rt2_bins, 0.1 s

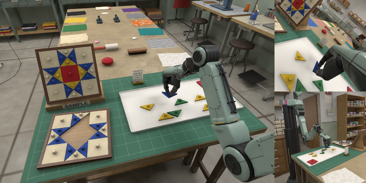R 556 -215 88, -1 0 -100, 97 -25 -1, 0, tips 19 43 148, 21 71 150, 8 54 76, -14 51 68. Base. Camera 245 339 583, 53 -57 -63, -73 -69 0

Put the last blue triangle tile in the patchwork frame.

0 138 145 128 128 130 115 255 128 128 128 128 128 128 128 128 128 128 128 128 128 128 128
